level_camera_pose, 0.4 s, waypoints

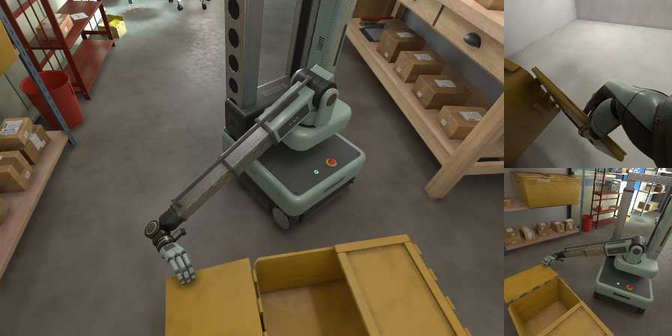R -150 926 346, 53 36 -77, 25 -93 -26, 22, tips 15 26 125, 21 63 126, 4 63 125, -12 63 122. Camera 1179, 4 74 67, 100 -5 0
R462731336553536423525407474022t500500500i500500500m500500500r500500500

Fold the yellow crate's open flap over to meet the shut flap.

R464707336541546421556419482004t501508497i500496499m500499499r500496500
